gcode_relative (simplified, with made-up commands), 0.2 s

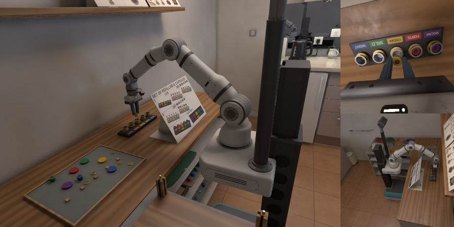R 695 -68 99, 0 0 -100, 11 99 0, 24. Base. Camera -135 900 625, 47 -79 -40, -87 -48 -8

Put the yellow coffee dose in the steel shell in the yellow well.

G91 G1 X-0.8 Y-0.1 Z-14.4 A0.0 B0.0 C0.0 S18.7
